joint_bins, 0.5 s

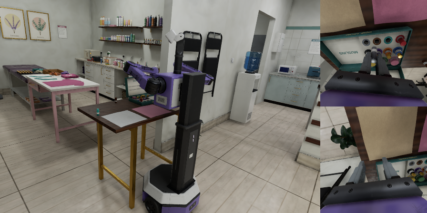R joints 138 98 64 134 -22 -143 96, 330 -359 182, 0 0 -100, 0 100 0, 50. L joints 110 2 78 91 -59 -88 95, 456 -114 124, 25 -7 -97, 31 95 1, 18. Torso joints 692. Base. Camera -880 1212 579, 63 -71 -31, -73 -68 7

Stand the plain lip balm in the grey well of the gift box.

128 128 128 128 128 128 128 136 115 114 118 115 113 142 124 36 128 128 128 128
